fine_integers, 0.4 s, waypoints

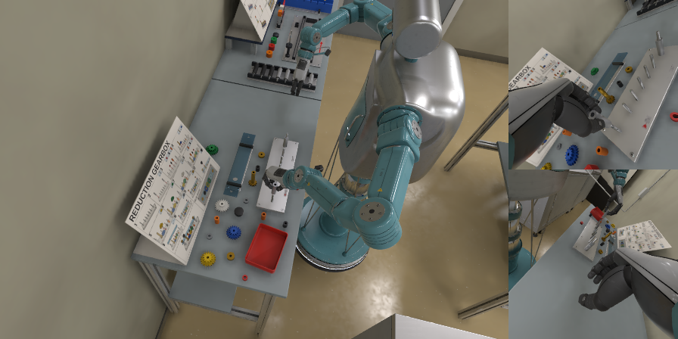R 351 -210 138, 0 0 -100, 18 98 0, 34, tips 15 22 124, 21 72 126, 4 71 125. L 354 291 130, 2 -6 -100, -91 42 -4, 9, tips 15 -33 124, 22 -58 125, 4 -56 125. Base. Camera 329 953 1180, 9 -56 -82, -97 -23 5
35105,-20973,13829,2784,31245,-26,3435,1522,2183,12442,2085,7158,12571,352,7078,12489,35381,29125,13037,16853,-26329,969,948,1512,-3253,12420,2152,-5782,12506,426,-5621,12490,0,0,0

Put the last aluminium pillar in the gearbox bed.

35134,-21017,13800,2831,31258,4,3435,1515,2196,12442,2181,7131,12564,353,7085,12486,35576,29171,7637,16841,-26330,985,0,1712,-3954,12220,2052,-5182,12306,461,-5491,12452,10,65,1
